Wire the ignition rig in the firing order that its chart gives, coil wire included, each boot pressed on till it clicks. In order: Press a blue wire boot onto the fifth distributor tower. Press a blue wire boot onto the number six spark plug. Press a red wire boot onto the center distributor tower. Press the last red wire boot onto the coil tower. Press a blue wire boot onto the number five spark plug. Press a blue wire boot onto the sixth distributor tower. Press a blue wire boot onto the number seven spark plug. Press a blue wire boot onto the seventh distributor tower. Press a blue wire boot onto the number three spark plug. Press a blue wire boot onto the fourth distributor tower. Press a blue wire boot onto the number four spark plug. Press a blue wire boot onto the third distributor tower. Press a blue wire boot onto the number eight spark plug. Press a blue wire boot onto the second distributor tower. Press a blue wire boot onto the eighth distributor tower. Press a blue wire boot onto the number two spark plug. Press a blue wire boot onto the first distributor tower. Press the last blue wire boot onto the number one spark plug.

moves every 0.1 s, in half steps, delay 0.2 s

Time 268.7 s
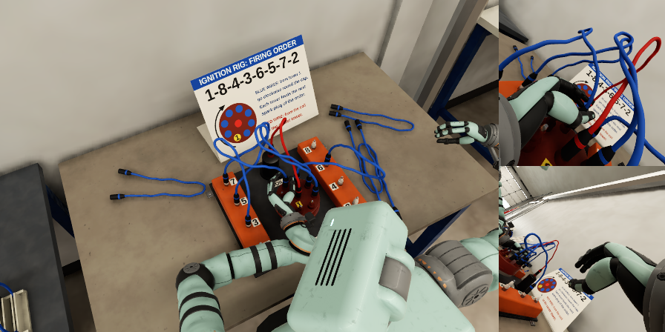C555 R627704414413548514452413502022t512522604i520557605m505557605e660691341 L519722393532493595595502468023t512479604i520443605m505442605e461719317

Lt501499500
hold
L497496497
hold
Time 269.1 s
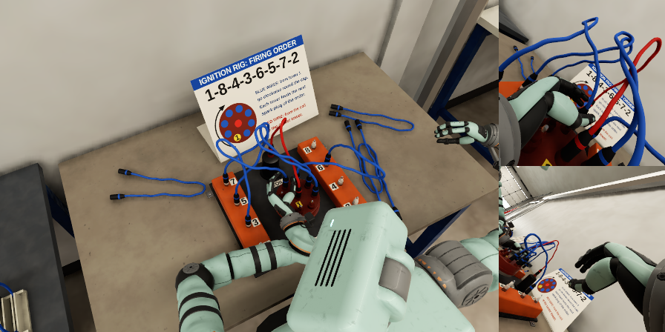C555 R627704414414548514452413502022t512522604i520557605m505557605e660691341 L519721392532493595595502468024t512479604i520442605m505442605e461719317

hold
hold
L502486496496500498500
L503474495493502498500t500497500i500503500m500502500
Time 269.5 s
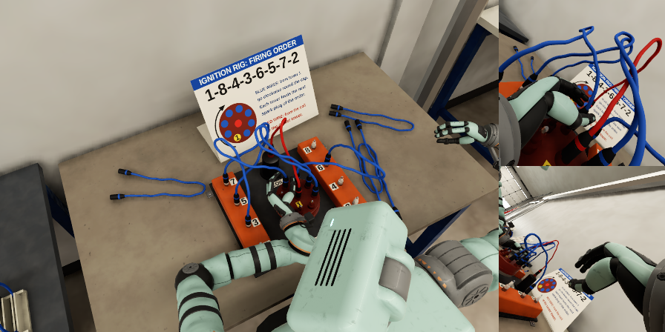C555 R627704414414548514452413502022t512522604i520557605m505557605e660691341 L519721392532493595595502468024t513479605i520442605m505442605e461719317

L500480494i500501500m500501500
L499492496498500501500t501493498i499503499m500503499
Lt500499500i499500500m499500500
Lt500497499i500502500m500502500
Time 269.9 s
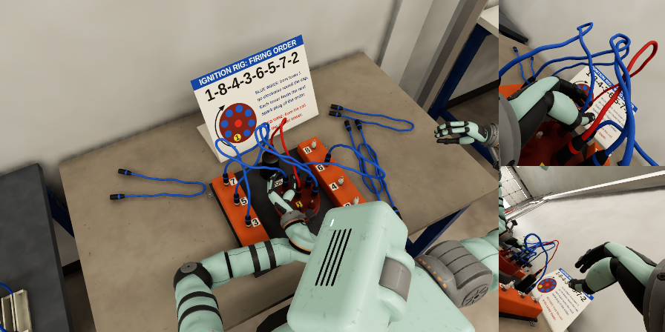C555 R627704414413548514452413502022t512522604i520557605m505557605e660691341 L519718392533497595595500467019t513476604i520444605m505443605e460718317

Lt500494499i500503500m500503500
Lt500501500i501501500m500501500
Lt500500501
Li500501500m500502500
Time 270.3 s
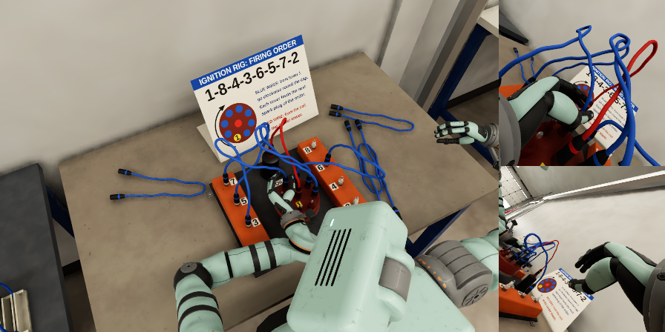C555 R627704414413548514452413502022t512522604i520557605m505557605e660691341 L519718392532497595595501468013t513472603i520446605m505446605e460718317

Lt500498501i500504501m500504501
Lt500496500i500504500
Lt500495500i500505500m500505500
Lt500495500i500507500m500506500
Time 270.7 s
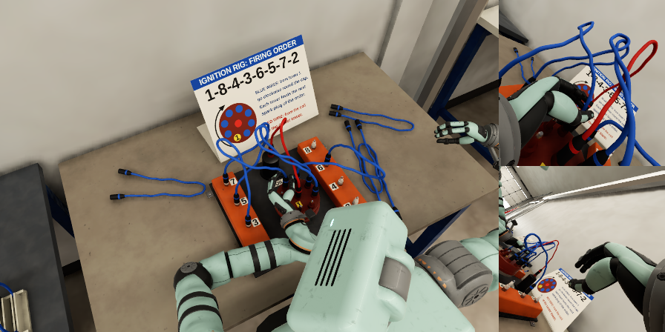C555 R627704414414548514452413502022t512522604i520557605m505557605e660691341 L519718392532497595595500468009t513471605i520449606m505449606e460718317

Lt500496500m500506500
Lt500495500i500507500m500506500
Lt500493499i499508498m500507499
Lt500497499i499510498m500505499
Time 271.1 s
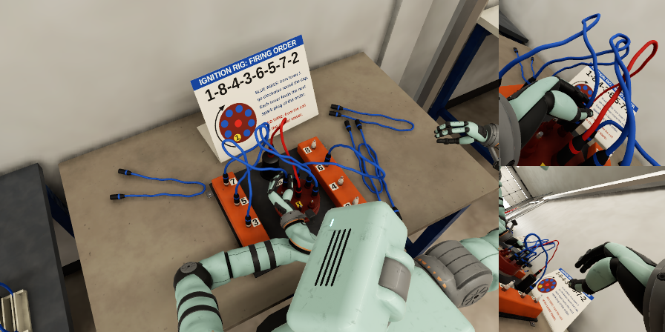C555 R627704414414548514452413502022t512522604i520557605m505557605e660691341 L519718392532497595595501468005t513470605i521452607m505453606e460718317

Lt500492498i498507498m500505498
Lt500487496i497508497m499507496
Lt500485495i496509497m499507496
Lt500486496i497509497
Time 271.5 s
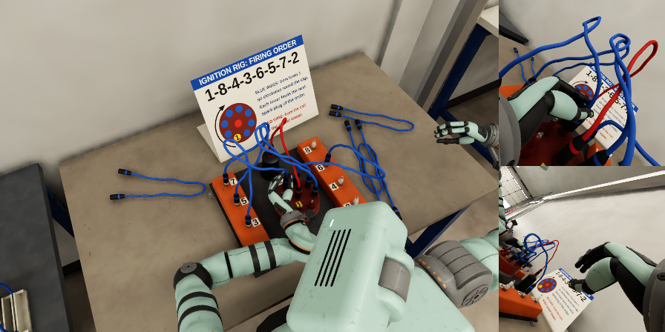C555 R627704414414548514452413502022t512522604i520557605m505557605e660691341 L519718392532497595595500468003t513470606i522454607m506454607e460718317

Lt500486495
Lt501485495m500508496
Lt501484495i497510497
Lm499508496
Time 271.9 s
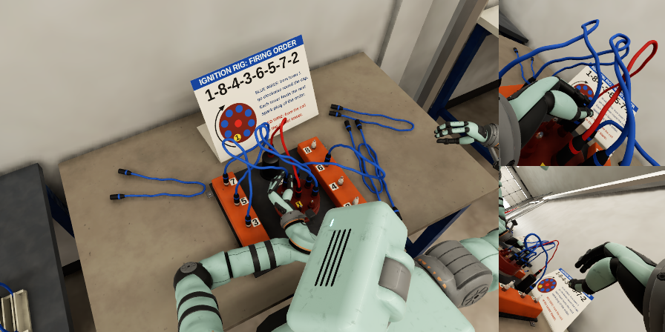C555 R627704414414548514452413502022t512522604i520557605m505557605e660691341 L519718392532497595595501468003t514470606i522454607m506454606e460718317

Lt500487496i497508497m499507497
L500498500t500482494i496510497m499509496
L500502503t501477491i495512495m499512494
L498506501t501476491i496513495
L500508500t502473488i496515494m497513493
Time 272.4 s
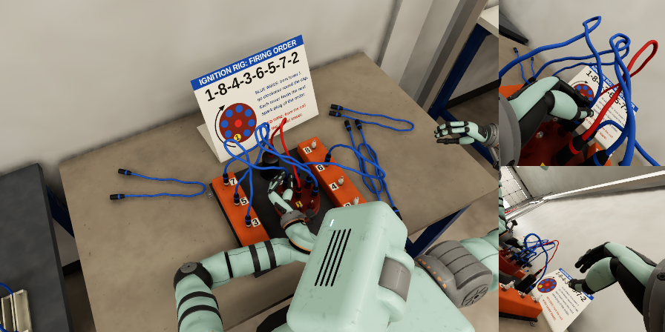C555 R627704414414548514452413502022t512522604i520557605m505557605e660691341 L519718392532497595595500468002t514470606i521455606m506454606e461718317

L500512500t502470486i495517493m496515492
L499514498t502467483i493518492m495517491
L499516498t502463480i491519491m495519489
L498518501t502460477i490520490m495521487
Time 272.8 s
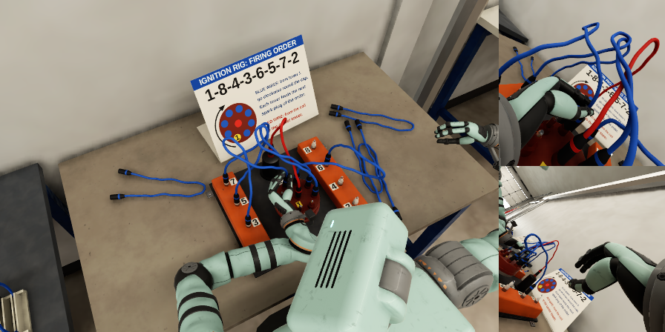C555 R627704413414548514452413502022t512522604i520557605m505557605e660691341 L519720392532496595595501468001t516469606i524456606m508454607e461718317

L500518500
L502520499t503461477
L502520499
Lm497522487
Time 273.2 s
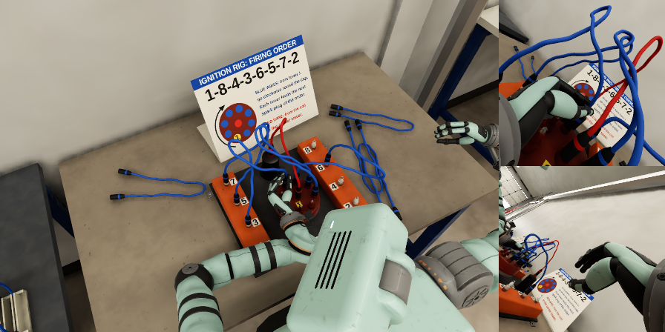C555 R626704413414548514452413502022t512522604i520557605m505557605e659691341 L519721392532495595595501468001t515468606i522455606m506453607e461719317

hold
hold
L500518500496500498500
hold
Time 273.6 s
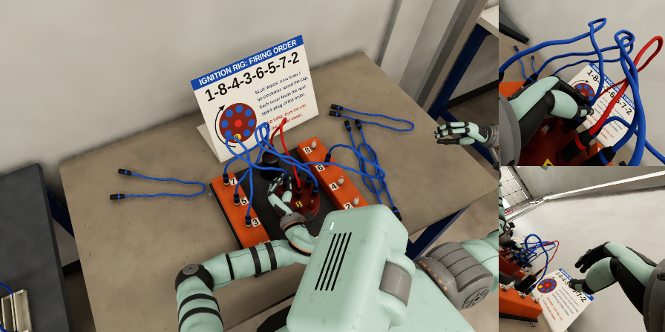C555 R627704413414548514452413502022t512522604i520557605m505557605e659691341 L519722392532495595595501468001t515468605i522455606m506453607e461719317

hold
hold
hold
hold
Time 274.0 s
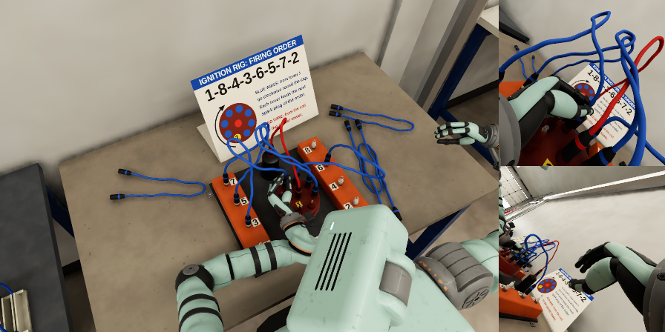C555 R627704413414548514452413502022t512522604i520557605m505557605e659691341 L519722392532495595595501468001t515467605i522455606m506453607e462719317

hold
R517500501502496493500t500496500i500504500m500504500 L500508500t502463478m497521487
R531506503503494485500t500490500i500510500m500510500 L500502500t501471486i494516493m498517491
R525530511505492478500t500485500i500515500m500515500 L500502500t498491496i497503498m499504496
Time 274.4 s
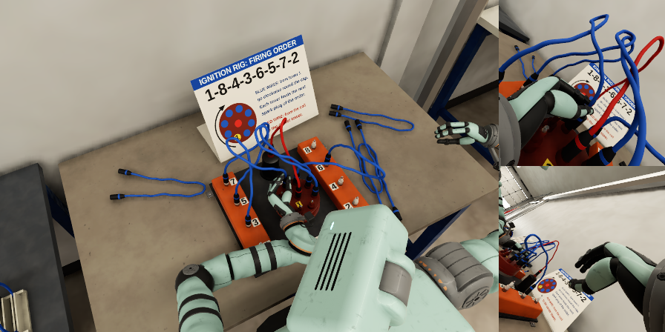C555 R627704413414549514451413502022t512522604i520557605m505557605e659690342 L519721392532495595595500468000t516467605i522455606m506453607e461719317

R511556517505488472500t501482500i500517500m500517500 L499504496t498509499i500490499m500492498
R491570518504488468500t501485500i500514500m500515500 L492500481t498512499i500488499m500489498
R470576514504488465500i500509500m500509500 L483492462t495513499i499488498m500490498e477504485
R450570506504490465500t500495500 L475478440507502505500t497508499i499494499m500494499
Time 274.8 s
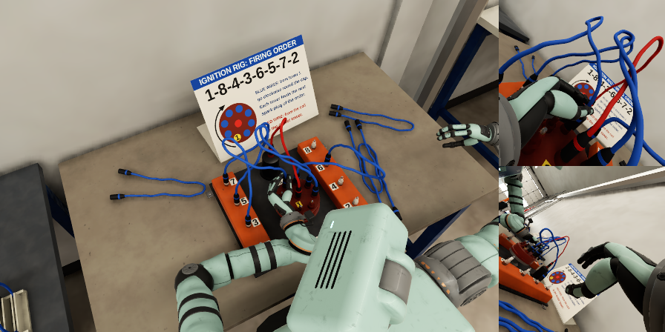C555 R632714416423563509437423495055t513506604i520574605m505574605e654691351 L519721392532497595595500468008t516470605i521450606m506449606e460719316

R436562496506492464500 L468468425512506508500t499502500i499499500m500499500
R429554484506494464500 L462454420516508513500i500502501m500501501
R423544473506496464500 L453444422517510517500t501498501
R420532457506498464500e526490460 L444438430517512520500i500501500
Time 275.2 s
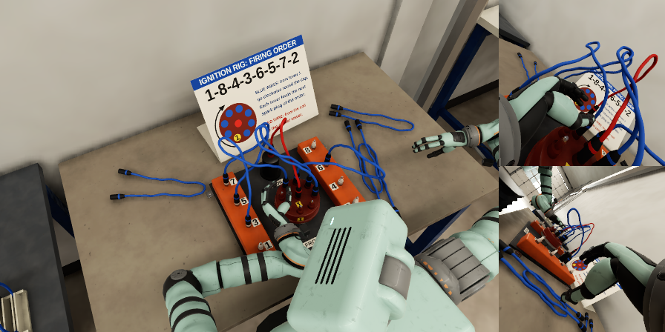C555 R621730417441581507419443486069t513498604i520580605m505580605e654692350 L513716379536494593593506465025t512480604i520442605m505442605e449719310

R421520441507500465500e531478450 L437434441518514521500
R436510423508504469500 L432432450515516524500
R450504409508506472500 L428432458512518527500
R468500406509506477500 L426434468512518529500
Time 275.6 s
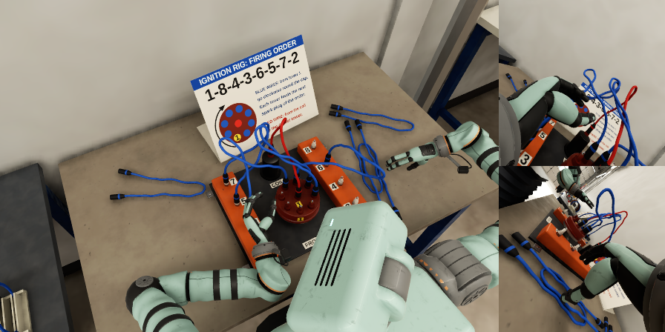C555 R605738408465593511407467483069t513498604i520580605m505580605e661687340 L501703364546490588587524457022t513478605i520443605m505443605e429703304

R486502412509504482500 L424438478509516532500
R499506425507504486500 L424446488506516532500
R507510440507504489500 L427454494504516533500e468368409
R507516458506504492500 L426460496501514536500e483392405
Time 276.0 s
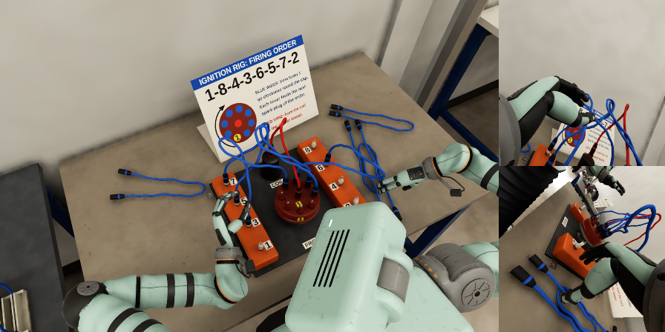C555 R600740389482597519402485485069t513498604i520580605m505580605e666679326 L486690358559496580572546449022t513478605i520443605m505443605e413672288

R504518476503502495500 L428466501498512535500e494418406
R501510489502500496500 L430474504498510535500e499444415
L431480505498508535500e503462429
L435486507500508537500
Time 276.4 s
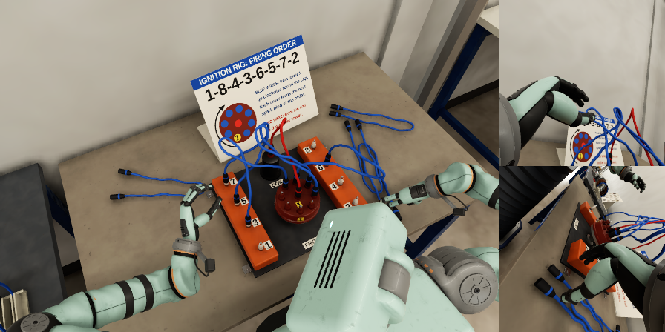C555 R602743382488597523401491487069t513498604i520580605m505580605e668678321 L470683358566513574552563442022t513478605i520443605m505443605e411652268

L438490507500508537500
L440498506498504538500
L441504505498504538500
L445510507500504537500e500504484
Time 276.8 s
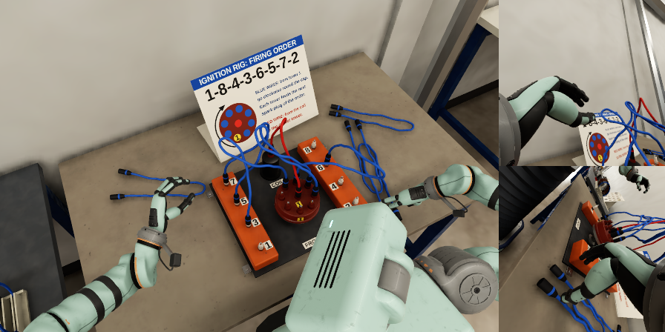C555 R602744382489597523401492487069t513498604i520580605m505580605e668677321 L454682360563534569526575439022t513478605i520443605m505443605e412648258

L448514507500502537500e499504490
L451520504501502538500e501498502
L454524502501502538500e501496504
L460530499501502538500e497508500
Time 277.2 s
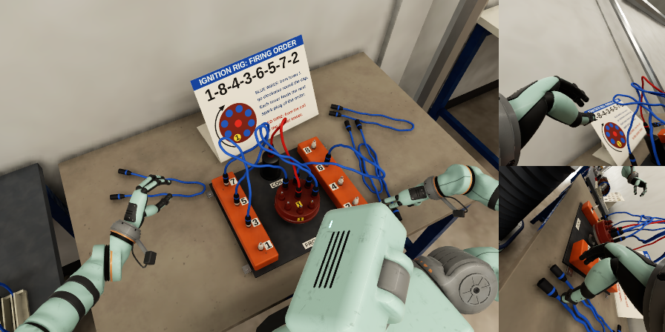C555 R602744382489597523401492487069t513498604i520580605m505580605e668678321 L443685362554549568505579439022t513478605i520443605m505443605e412648256

L463536500502500537500
L469540497503500534500
L478540495503500531500
L486538496502498522500
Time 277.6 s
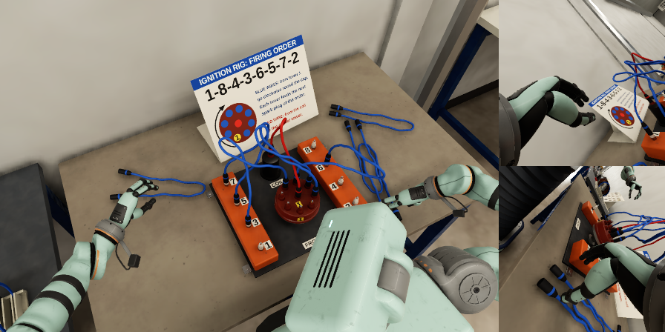C555 R602744382489597523401492487069t513498604i520580605m505580605e668677321 L434694362539562568482578440022t513478605i520443605m505443605e412650256

R502498499 L495530497500498513500
L500516497500500506500
L500502497
R500498497
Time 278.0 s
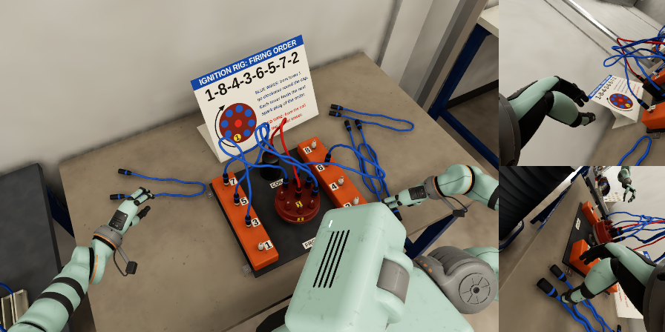C555 R602744382489597523401492487069t513498604i520580605m505580605e668678321 L431702362529566569471575441022t513478605i520443605m505443605e411651258

hold
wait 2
L502498499
L503498500
hold
